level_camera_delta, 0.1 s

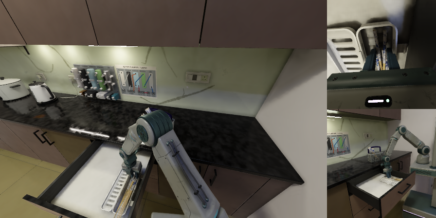R -186 748 362, 7 99 -11, 97 -9 -21, 24. Base. Camera 1469, 0 54 84, 100 0 0

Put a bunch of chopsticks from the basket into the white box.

R500500500 B500500500
